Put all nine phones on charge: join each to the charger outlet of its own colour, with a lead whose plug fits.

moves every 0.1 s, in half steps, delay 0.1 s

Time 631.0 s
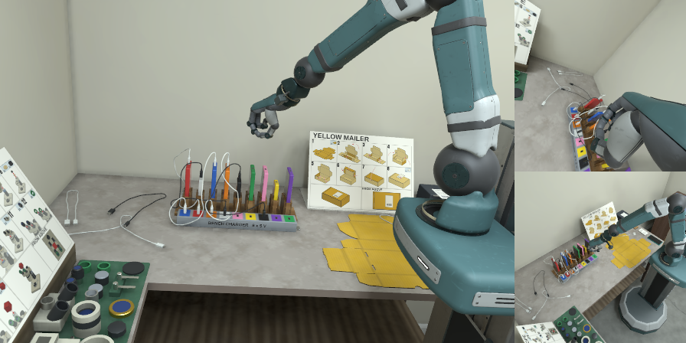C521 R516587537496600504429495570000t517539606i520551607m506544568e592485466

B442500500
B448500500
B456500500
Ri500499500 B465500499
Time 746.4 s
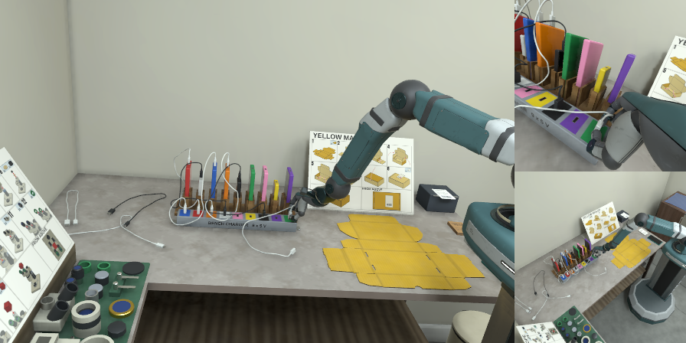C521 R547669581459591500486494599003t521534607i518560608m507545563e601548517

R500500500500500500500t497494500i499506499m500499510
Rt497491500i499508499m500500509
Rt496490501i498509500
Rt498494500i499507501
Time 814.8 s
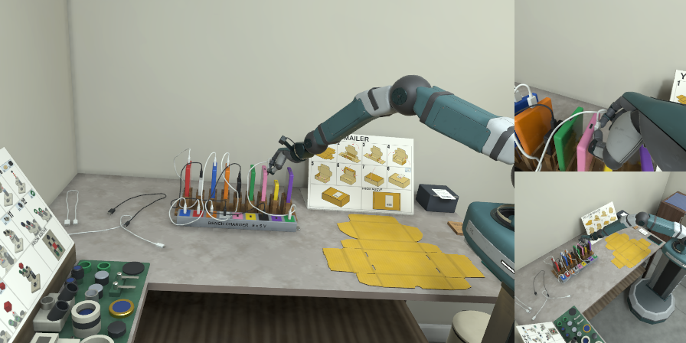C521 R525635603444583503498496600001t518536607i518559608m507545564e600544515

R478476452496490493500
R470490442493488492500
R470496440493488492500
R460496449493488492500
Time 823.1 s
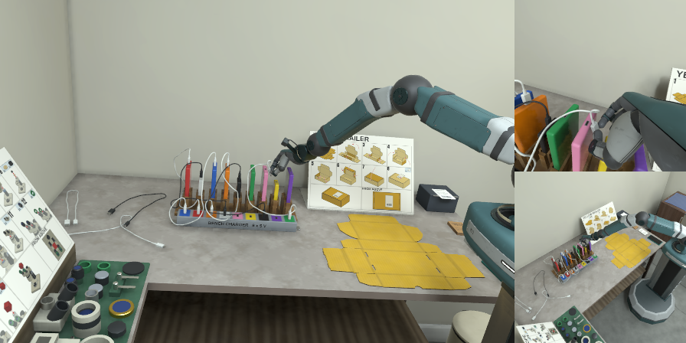C521 R527638604444583503499495600001t518536607i518558608m507545562e601545516

R491500498500500500500
R491500498
R492500500500500500500
R494498500
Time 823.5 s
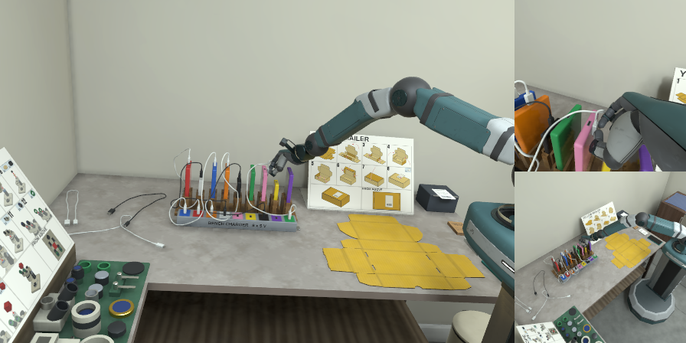C521 R526639603444583503499496600000t517536607i518558609m507545562e600546516

hold
hold
hold
hold
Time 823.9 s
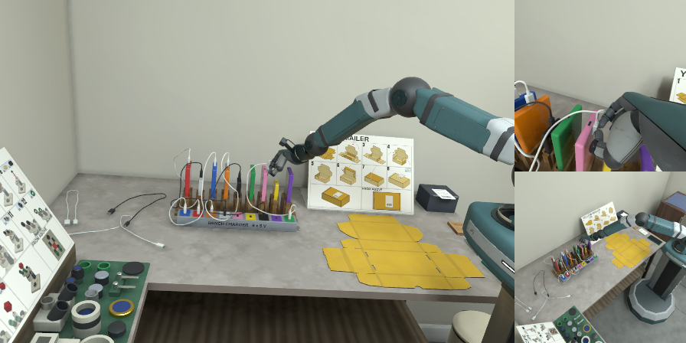C521 R526639603444583503499496600000t517536607i518559609m507545562e600546516

hold
hold
R494500500501502504500t502507497i502492495
R492500500500504506500t501506498i501493496
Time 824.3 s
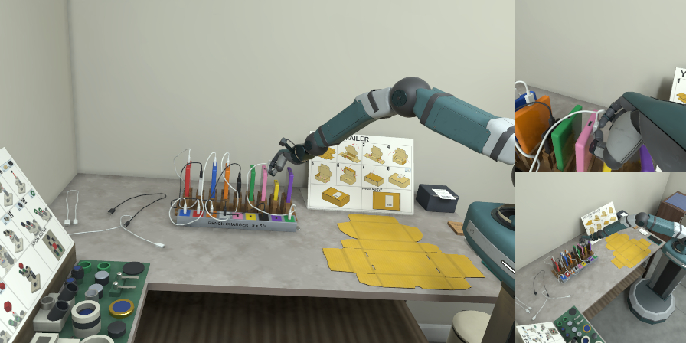C521 R526638603444582503499496600001t517536607i518559609m507545562e600546516

R489500499501498498500t501505498
R489498499501490489500i501494496
R491500498501496496500t502504498i501494497
R494500500500504506500
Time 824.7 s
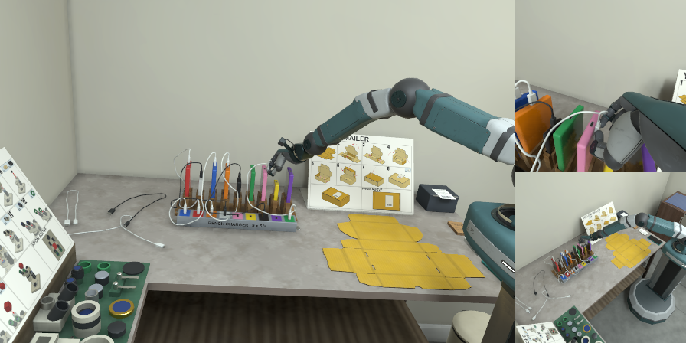C521 R525638603445584502497496600001t516536607i518559609m507545562e600547516

R496500499m500500501
R496500499501498498500i501495498
Rt503504499m500500502
hold
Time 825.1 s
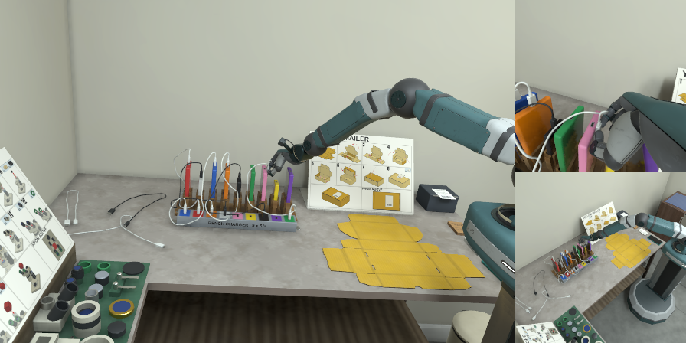C521 R524638603444583503498496600001t516536607i518559608m507545563e600547516

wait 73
Rt503505499i501494497m500499501
Rt503507498i501492496m500499500
R502498499t503507497m500500499
R510492497499500498500
R518476478501498496500m500501498
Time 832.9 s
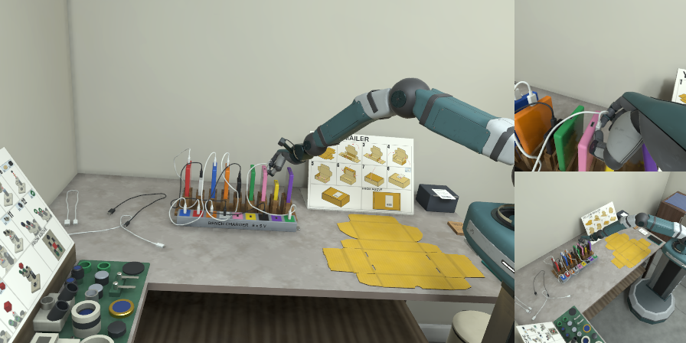C521 R525638603444583503498495600001t517536607i518559608m507544565e600546516

R527460457500494494500
R533468442500494492500
R536484439500494494500
R545498447500496494500
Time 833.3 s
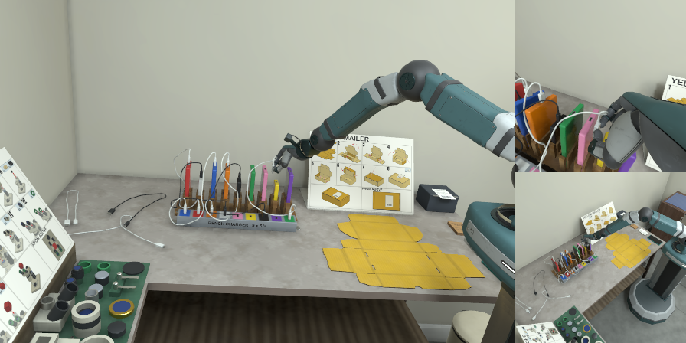C521 R530632595447585501495495600001t519535607i518559608m507545563e602534512

R554506457500498492500
R562512476500500492500
R567518495500502492500
R569524507500504492500
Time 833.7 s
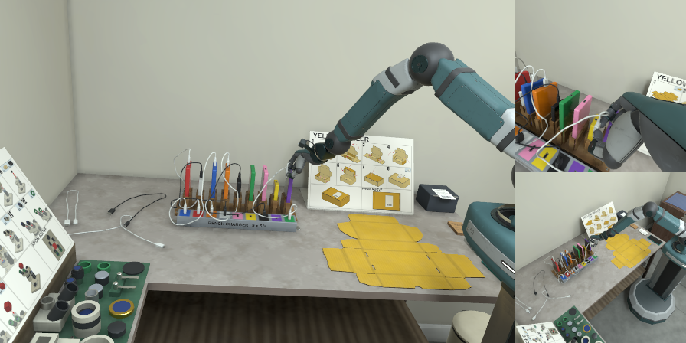C521 R542633586451587501493495600001t519535607i518559608m507545563e606524510

R563528517500504492500
R541536532500504494500
R519546549501504496500
R504552557499504498500
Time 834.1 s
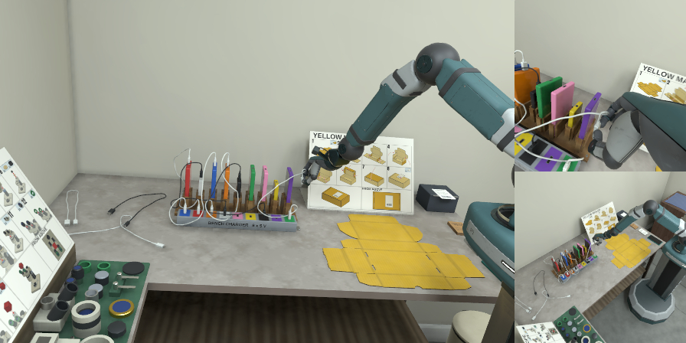C521 R555640590456590502496495600001t519535607i518559608m507545563e610526513

R500550558499504498500
R498546549
R494542535
R490536524
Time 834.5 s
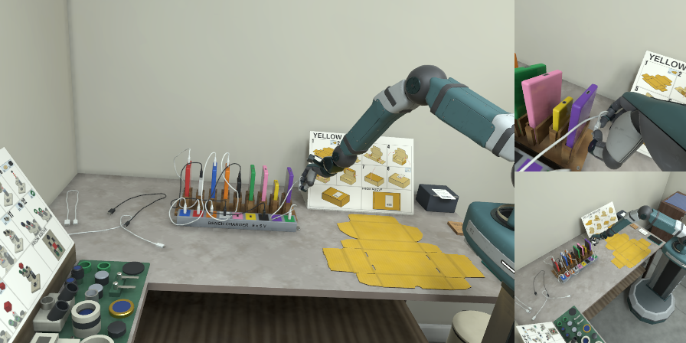C521 R555651601458591503498496600001t519535607i518559608m507545563e609540520

R492528515
R496514507
hold
hold
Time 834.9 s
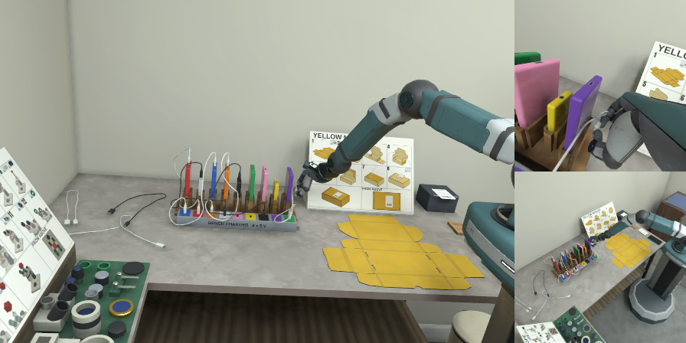C521 R553657605458591503498496600001t519535607i518559608m507545563e608548522

hold
R500500500
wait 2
R496508499502498499500
R491514498501496498500t500506497
R487514500i501494497
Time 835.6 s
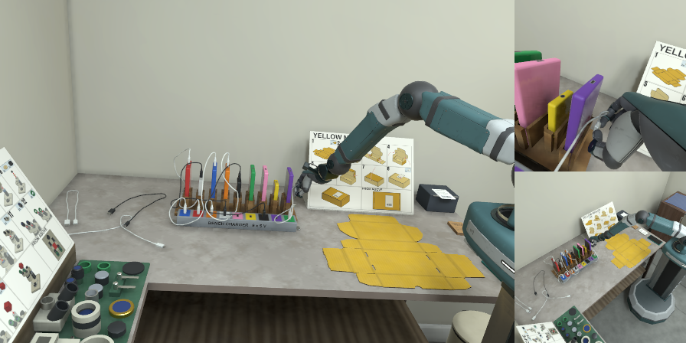C521 R552658605458591503497495600001t519535607i518559608m507545563e608549522

R485512500499496498500t500505498
R487508500
R491502498
R493500498
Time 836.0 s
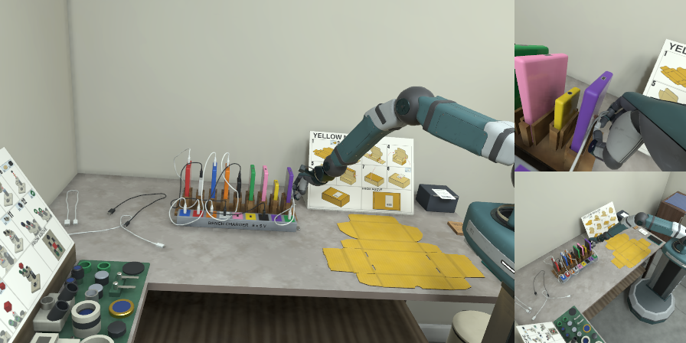C521 R549660605459591502495495600001t518535607i518559608m507545563e607552522

R493500498i501495497m500500501
R494500500501502502500
R496500499499502504500
R496500499500500500500
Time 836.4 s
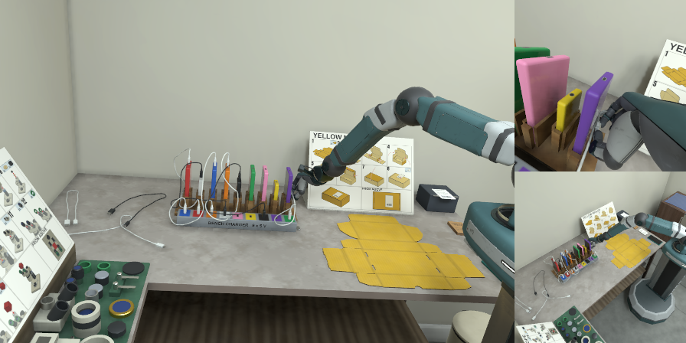C521 R548660605458591502495495600001t517535607i518559608m507545563e607553521

R496500501501496496500
R498500501501496496500
hold
hold
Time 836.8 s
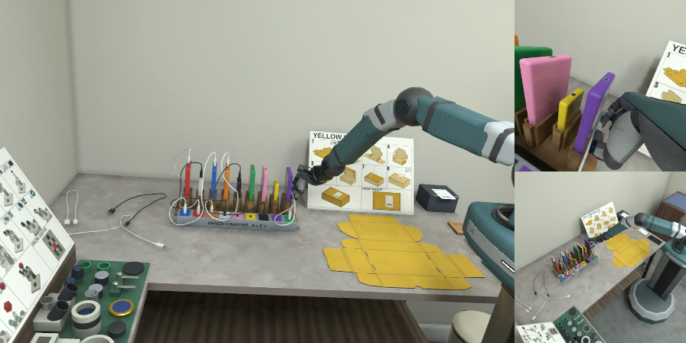C521 R548660605460591502493495600002t517535607i518559608m507545564e606553521

R498500501500494494500
R496500501501490489500
R496500499502490491500
R498500499502492493500
